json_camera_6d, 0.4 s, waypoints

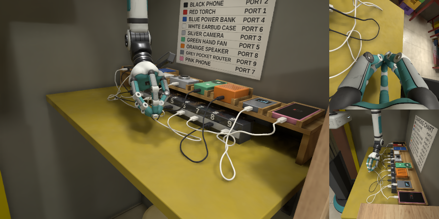R -30 2 626, 22 89 -41, -98 20 -7, 8, tips 0 -12 146, 10 -3 144, 7 10 146, -7 10 146, -11 -4 146. Base. Camera 300, 5 -94 -34
{"arm": {"position": [-0.030, 0.002, 0.626], "rotation": [-0.018, -0.413, -0.911, -0.976, 0.205, -0.074], "gripper": 0.008, "thumb": [0.000, -0.012, 0.146], "index": [0.010, -0.003, 0.144], "middle": [0.007, 0.010, 0.146], "ring": [-0.007, 0.010, 0.146], "little": [-0.011, -0.004, 0.146]}, "base": [0.000, 0.000, 0.000]}

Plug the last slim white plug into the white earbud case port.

{"arm": {"position": [-0.014, -0.010, 0.634], "rotation": [0.270, -0.439, -0.857, -0.818, 0.365, -0.444], "gripper": 0.000, "thumb": [0.000, -0.009, 0.145], "index": [0.009, -0.002, 0.144], "middle": [0.005, 0.007, 0.145], "ring": [-0.005, 0.007, 0.145], "little": [-0.008, -0.002, 0.145]}, "base": [0.000, 0.000, 0.000]}
